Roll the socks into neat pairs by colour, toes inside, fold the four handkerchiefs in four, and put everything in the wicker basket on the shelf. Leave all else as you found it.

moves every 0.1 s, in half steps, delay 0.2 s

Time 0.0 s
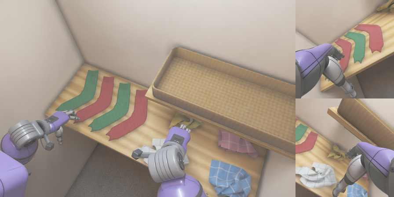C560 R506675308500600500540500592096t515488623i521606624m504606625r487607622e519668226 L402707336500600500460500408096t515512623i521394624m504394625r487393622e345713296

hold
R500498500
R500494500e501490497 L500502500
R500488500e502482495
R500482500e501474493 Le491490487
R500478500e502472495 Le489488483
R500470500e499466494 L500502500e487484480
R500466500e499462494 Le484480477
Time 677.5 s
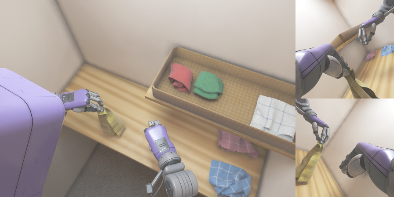C560 R487673320477579557470438573000t513545622i523551626m502551626r487551622e514681209 L442673343557581512421558483000t515460625i522450626m504452626r487453622e353681285

hold
Rm501500500
hold
hold
hold
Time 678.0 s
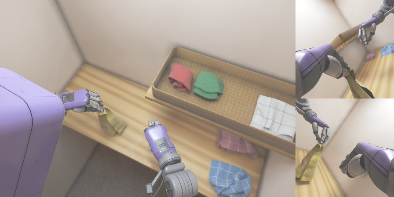C560 R487673320477579557470438573000t513545622i523551626m503551626r487551622e514681209 L442673343557581512421558483000t515460625i522450626m504452626r487453622e353681285

Rt501499499m500499499
hold
hold
hold
hold
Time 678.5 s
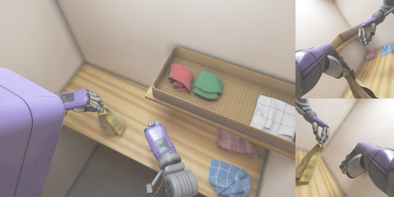C560 R487673320477579557470438573000t514544621i523551626m503550625r487551622e514681209 L442673343557581512421558483000t515460625i522450626m504452626r487453622e353681285

hold
R505516502496504514500i501500500 L510500501499486503500
R513532502491510528500t500497501i501503500m500502500r500502500 L517498502497472504500
R518540504487512535500t500491502i501508501m500507501r500507500 L523494501497466504500
R517540502487512535500i500507501m500506501r500506500 L522492502498466505500
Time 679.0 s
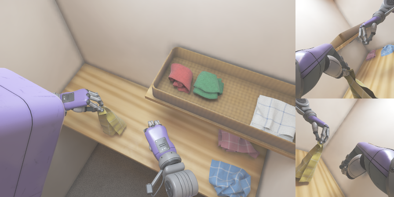C560 R487674320475579557472438574000t514544621i523551626m503550625r487551622e514681209 L442673343556582514421558480000t515460625i522450626m504452626r487453622e353682284

R518540504488512536500t501489501i500513501m500509500r500508500 L523494503498466505500
R517542502488514536500t501497501i500509501m500502500r500502500e472512491 L523494503498466505500
R517540502487514535500t501494501i499508499m500506500r500506500e473512492 L522494502497466506500
R517542502487512535500t500498501i499502499m501503500r500503500e475510496 L522494502497466506500
R518540504487512535500t500495501i499504499m501506500r500506500 L523494503498466505500e566516486
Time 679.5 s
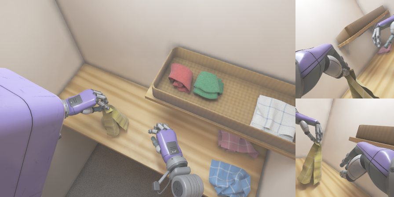C560 R491684321457573552500442582012t514533623i523560627m503559625r487559622e508683205 L448672344547584527428554457000t515460625i522450626m504452626r487453622e364687280

R516542505487512535500t500499500i499501499m500502500r500502500 L524496505498466505500e555510496
R509540511487512535500t500497500i499504499m500504500r500504500 L520496503496466505500e548506503
R502538520488514536500t501499500i499501500m500501500r500502500 L519494501496464505500e548502508
R498536524488514536500t501497500i500503500m500504500r500504500 L519494501495464503500e547500510
R496538525487512535500m500502500 L519494501495466503500e546498516
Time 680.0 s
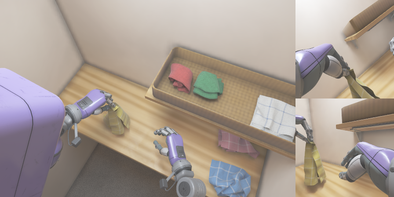C560 R494695322439561550528458586021t514529624i521565625m504565626r487565622e501687207 L453671345532587537444549433000t515460625i522450626m504452626r487453622e382691278

R497536527487512535500t500496500i500503500m500504500r500504500 L519494501495466503500e546496520
R497536527487512535500t500498500i500502500m500502500r500502500 L519494501496466505500e548494524
R498538524487512535500t500497500i500503500m500503500r500503500 L517496502495466503500e548492528
R498538524489512534500 L517496502495466503500e550490527
R498536524489512534500t500497500i500503500m500503500r500503500 L519494501495466503500e556488519
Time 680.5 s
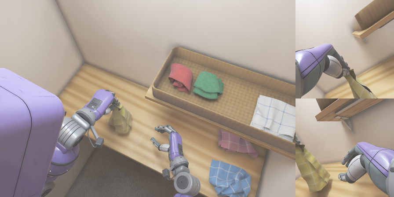C560 R492703329428547551546477586028t515525624i521568626m504569626r487569622e496689212 L457669345519590540464545418000t515460625i522450626m504453626r487453622e392690282

R498534524488512532500 L519492501497468502500
R497524515491508521500t500498500 L512496500497478502500
R498510505496504509500
L500500500
hold
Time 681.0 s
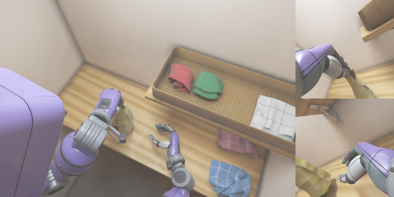C560 R492711334422531555557500582035t515522624i521572626m504572626r487573622e491691218 L461668346506591540487540409000t515460625i522450626m504453626r487453622e405688285

hold
hold
hold
hold
hold
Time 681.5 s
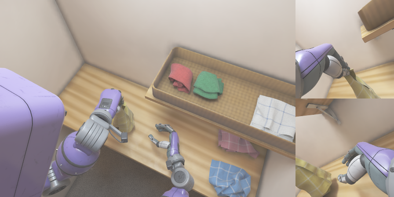C560 R491711334422531555558500582035t515522624i521572626m504572626r487573622e491691218 L461668346506592540487540409000t515460625i522450626m504453626r487453622e405688285

hold
hold
hold
hold
hold
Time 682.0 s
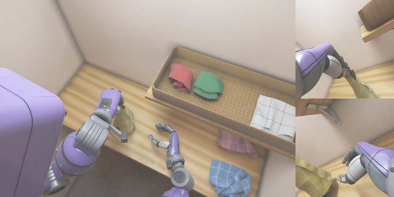C560 R491711334422531555557500582035t515522624i521572626m504572626r487573622e491691218 L461668346506592540487540409000t515460625i522450626m504453626r487453622e405688285

hold
hold
hold
hold
hold
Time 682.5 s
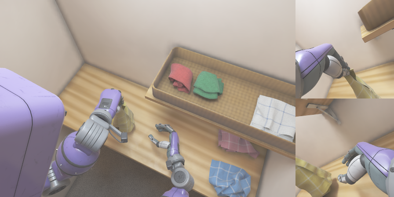C560 R491711334422531555557500582035t515522624i521572626m504572626r487573622e491691218 L461668346506592540487540409000t515460625i522450626m504453626r487453622e405688285

L497498502495502487500
L494498506490504474500e479504503
L492498507486506467500e465504511
L492498507486506467500e457502517
L492498507486506467500e455502514
L494498506486506467500e451502514
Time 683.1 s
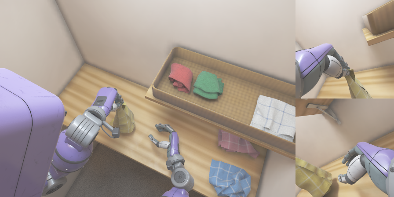C560 R491711334422531555557500582035t515522624i521572626m504572626r487573622e491691218 L460668346525591532491535407000t515460625i522450626m504453626r487453622e400688287

L494498506486506467500e450502510
L492500507486506467500e447500507
L493500508486506467500e445500504
L495500507488506466500e455502493
L494500506485506465500
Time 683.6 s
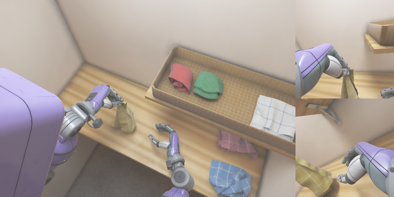C560 R491711334422531555557500582035t515522624i521572626m504572626r487573622e491691218 L460667348553583519495525403000t515460625i522450626m504453626r487453622e387688289

L494502506485506465500
L494500506486506467500
L494502506487506468500
L495502507486506467500
L495502507489506467500
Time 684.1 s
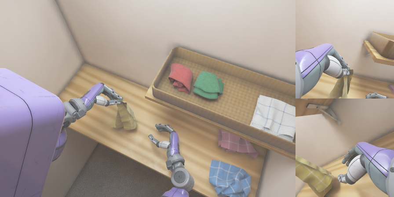C560 R491711334422531555557500582035t515522624i521572626m504572626r487573622e491691218 L459667348575565505495514401000t515460625i522450626m504453626r487453622e380690283

L496502505493504479500
hold
L500500500499500498500
hold
hold
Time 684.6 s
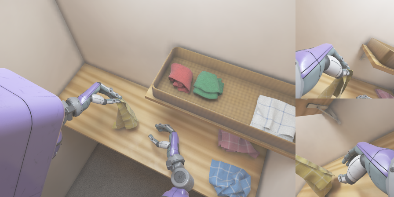C560 R491711334422531555557500582035t515522624i521572626m504572626r487573622e491691218 L459667349585553499494509401000t515460625i522450626m504453626r487453622e377690280

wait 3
R489514509501504502500e498500501
R478526517504510503500t500500501m500499500r500499500e495502503
R472534520504512503500t500501501e491502508
R472534520502512503500t500501500i500499500e489502509
R472532520502512503500e487502514
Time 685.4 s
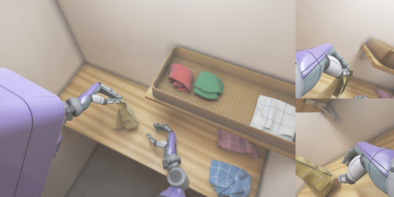C560 R489714337424529558561499579035t515522625i521572626m504572626r487572622e490691218 L459667349585553499494509401000t515460625i522450626m504453626r487453622e377690280

R472532520502512503500m500499500r500499500e484504516
R475522521e492502518
R476514523t500501500i500499500e503500521
R481506522e503500521
R481506522500500500500e494500522
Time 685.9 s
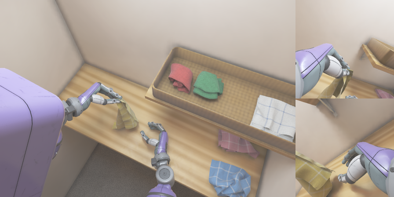C560 R482721342429526565567500574033t515523624i521571626m504570626r487571622e487692222 L459667349585553500494509401000t515460625i522450626m504453626r487453622e377690280

R481504522e490500524
R481500522e492500523
R484502520e493500520
R485500522m500499500r500499500e493500520
R487494521e498498517
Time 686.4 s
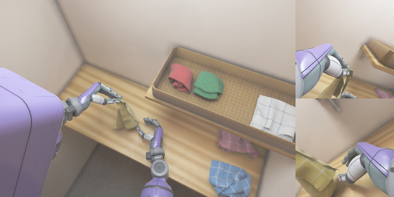C560 R477722348428526565567500574031t515524624i521570626m504570626r487571622e486692227 L459667349585553500494509401000t515460625i522450626m504453626r487453622e377690280

R487490519t500501500i500499500e505498513
R489486518e510498513
R490488515e509498511
R494492510e505498509
Re502498503
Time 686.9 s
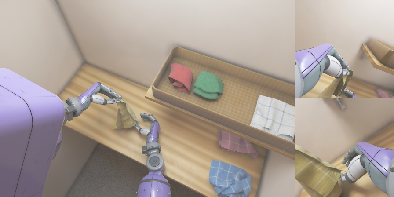C560 R474720353429526565567500574030t515524624i521569626m504569626r487570622e486691232 L459667349585553499494509401000t515460625i522450626m504453626r487453622e377690280

hold
hold
hold
hold
hold
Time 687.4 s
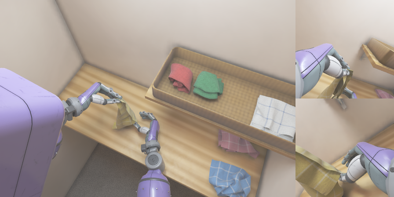C560 R473719354428526565567500574030t515524624i521569626m504569626r487570622e487691233 L459667349585553500494509401000t515460625i522450626m504453626r487453622e377690280

hold
R504500503t500503499i500498499m500499499r500495500
R507502505t500507499i500495499m500497499r500493500
R510502506t500501500i500499500m500499500r500497500
R510502506t500504499i500497500m500499500r500497500
R508500507t500499501i500500501m500499501r500502500
R508498507t500502500i500499500m500499500r500497500
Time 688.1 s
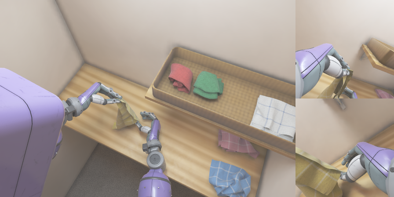C560 R475720355429526565567500574024t515528624i521566625m504568625r487565622e487691234 L459667349585553500494509401000t515460625i522450626m504453626r487453622e377690280

R511498508t500507499i500496499m500497499
R511496508t500501500i500498500m500499500r500499500
R507498505t500505498i500496499m500498499r500497500
Rt500496501i500502501m500499501r500503500
hold
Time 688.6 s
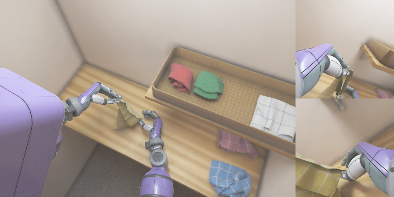C560 R477719356428526565567500574017t515532624i521563625m504566625r487563622e488690235 L459667349585553500494509401000t515460625i522450626m504453626r487453622e377690280

hold
Ri500501500
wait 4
R498500497t500502500i500499500m500499500r500494500
R495502496t500506499i500496499m500497499r500493500
R494502494t500505500i500495500m500494500r500495500
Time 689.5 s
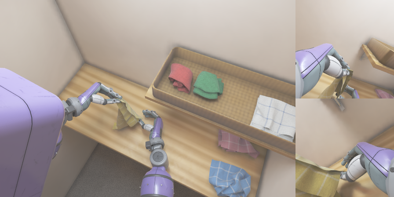C560 R477719356428526565567500574021t515529624i521565625m504565626r487565622e488690236 L459667349585553500494509401000t515460625i522450626m504453626r487453622e377690280

R494502494t500504500i500495500r500496500
Rt500503500i500496500m500495500
R495500496t500503500i500495500m500494500r500495500
Rt500504500i500495500m500494500r500494500
R495500496i500495500m500495500r500494500
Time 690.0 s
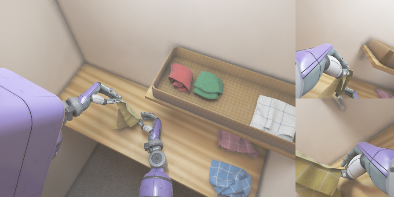C560 R476719355429526565567500574008t515535624i521558625m504558625r487558622e487691234 L459667349585553500494509401000t515460625i522450626m504453626r487453622e377690280

Rt500504500i500495500m500494499r500494500
Rt500504500i500495500m500494500r500494499
Rt500504500i500495499m500495500
R503498498t500505500i500494498
R517490493500496500500t500506499
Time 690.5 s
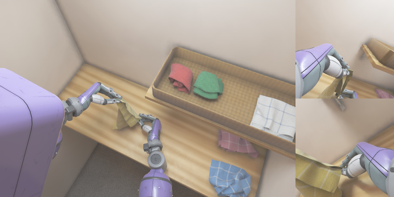C560 R475719354429526565567500574000t515539625i521553626m504549626r487548622e487691233 L459667349585553500494509401000t515460625i522450626m504453626r487453622e377690280

R532482487500494500500t500507500
R541476484499492498500t500505499i499498499m500499499
R540474482499492498500t501509496i499495498m500497498
R540476482499492498500t502517494i498490496m501495497
R537476484500492500500t502520493i499488496 L500500500
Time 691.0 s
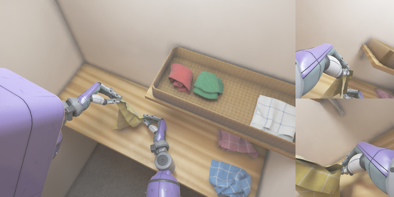C560 R482716352426527562564500577000t514540626i521552626m504548626r487547621e493690231 L459667349585553499494509401000t515460625i522450626m504453626r487453622e377690280

R524484489500494500500t502519494m501495498
hold
hold
hold
hold
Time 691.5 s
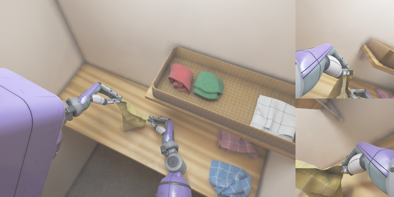C560 R488712349423528558560500580000t515542625i523551626m504547626r487547621e500688229 L459667349585553499494509401000t515460625i522450626m504453626r487453622e377690280

hold
hold
hold
hold
hold
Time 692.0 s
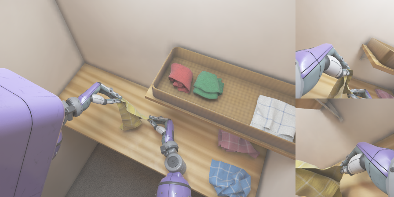C560 R488712349423528558560500580000t515542625i523551626m504547626r487547621e500688229 L459667349585553500494509401000t515460625i522450626m504453626r487453622e377690280

hold
hold
hold
hold
hold
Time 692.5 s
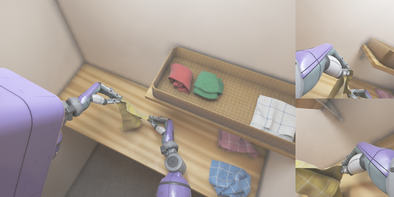C560 R488712349423528558560500580000t515542625i523551626m504547626r487547621e500688229 L459667349585553500494509401000t515460625i522450626m504453626r487453622e377690280

hold
hold
hold
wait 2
R501490490502498492500 L495500498506504503500
R503482480505494484500 L487500498513510507500
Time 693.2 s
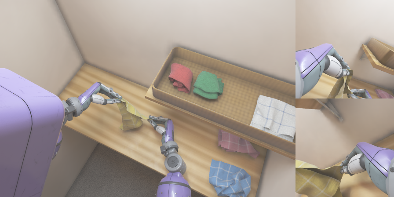C560 R488712349423528558560500580000t515542625i523551626m504547626r487547621e500688229 L459667349585553500494509401000t515460625i522450626m504453626r487453622e377690280

R501476474507492475500e529490470 L484500495518514508500
R499474473507492475500 L483502494520516507500
R499472470508492473500 L483502494520518507500
R499472470508492473500 L481502495521518509500
R499470470508490473500 L482502496521518509500
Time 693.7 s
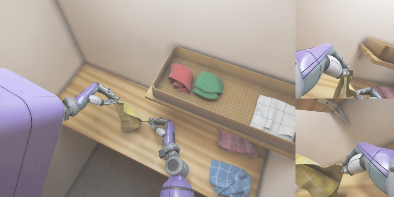C560 R488707343426538556555486582000t515542625i523551626m504547626r487547621e506686222 L456667348582558498483521404000t515460625i522450626m504453626r487453622e367687282

R499468470509490472500 L484504495523518508500
R498466471508490470500 L484504495524518510500
R497466474508490470500 L484504493524518510500
R499466473510490469500 L484504493524520510500
R498466476508490470500 L485506494524520510500
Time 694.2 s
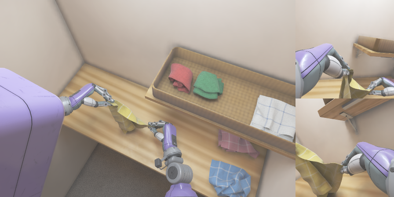C560 R488701336433551554544469584000t514542625i523551626m504547626r487547621e510684216 L451668347577564498468536412000t515460625i522450626m504452626r487453622e356683284

R497480483505492481500 L492502498515512506500
R499492494
L500500500
hold
hold
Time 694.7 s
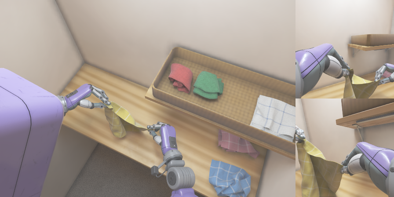C560 R488695331440561552530457585000t514543625i523551626m504547626r487547621e514681212 L449669346573569499455546423000t515460625i522450626m504452626r487453622e347677287

hold
hold
hold
Le516514491
L500500500501500502500e538530478
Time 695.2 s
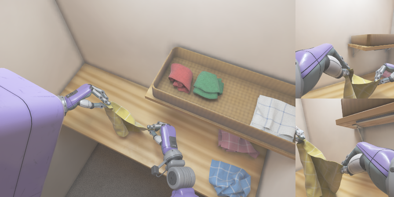C560 R488695331440560552531457585000t514543625i523551626m504547626r487547621e514681212 L449669346573569499455546423000t515460625i522450626m504452626r487453622e347677287

Le557542470
Le565540468
Le569538468
Le572532469
Le568526473
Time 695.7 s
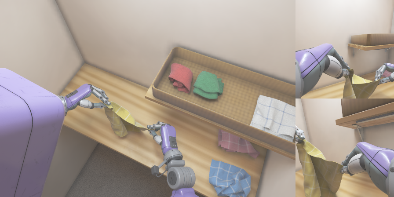C560 R488695331440560552531457585000t514543625i523551626m504547626r487547621e514681212 L449669346572569499455546423000t515460625i522450626m504452626r487453622e357684282

hold
hold
hold
hold
hold
